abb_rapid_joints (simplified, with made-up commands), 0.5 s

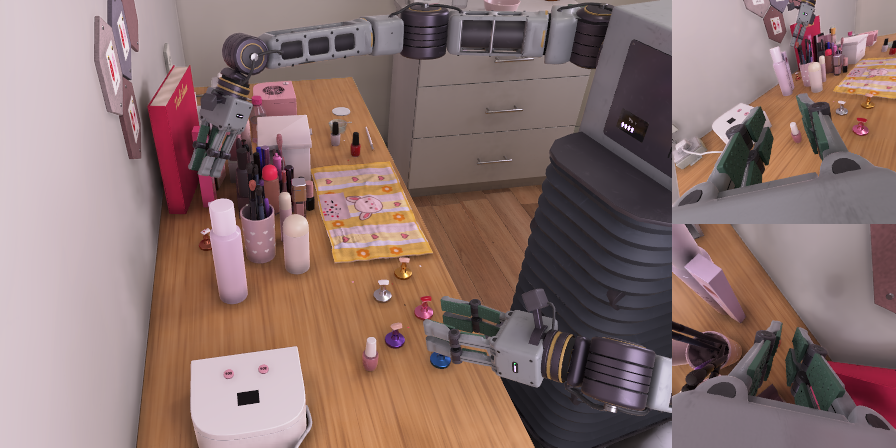R joints 86 37 -81 46 -86 62 -22, 856 -360 907, 48 24 -85, 47 -88 2, 18. L joints 7 30 -2 112 85 -56 133, 611 179 893, 56 -80 -23, -82 -57 0, 44. Torso joints 231. Camera 970 671 1520, -28 -75 -60, -94 35 1
T_ROB_R: MoveAbsJ [86.4,36.8,-81.4,45.7,-85.8,61.8,-22.4], v10, fine, tool0;
T_ROB_R: g_MoveTo 17.6;
T_ROB_L: MoveAbsJ [7.0,29.9,-1.7,111.7,85.0,-55.6,132.9], v10, fine, tool0;
T_ROB_L: g_MoveTo 43.9;
Set_torso [231.0];

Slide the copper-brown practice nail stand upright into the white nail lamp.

T_ROB_R: MoveAbsJ [87.5,28.8,-82.3,32.7,-85.3,66.7,-24.7], v150, fine, tool0;
T_ROB_L: MoveAbsJ [6.9,30.0,-1.6,111.8,85.1,-55.7,132.9], v10, fine, tool0;
